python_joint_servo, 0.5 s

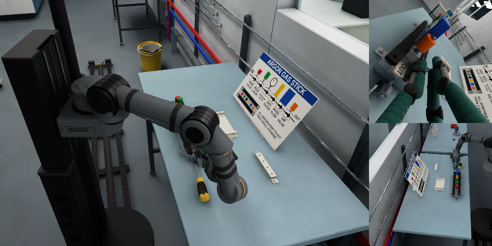R joints 53 -32 89 71 16 112 -112, 450 9 82, -25 95 -17, -6 16 99, 13. Torso joints 813. Base. Camera 384 -911 846, -1 81 -59, 100 1 0
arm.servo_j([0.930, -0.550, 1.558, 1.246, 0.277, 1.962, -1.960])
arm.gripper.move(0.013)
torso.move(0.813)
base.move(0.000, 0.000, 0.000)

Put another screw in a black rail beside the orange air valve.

arm.servo_j([0.918, -0.548, 1.577, 1.233, 0.279, 1.951, -1.940])
arm.gripper.move(0.010)
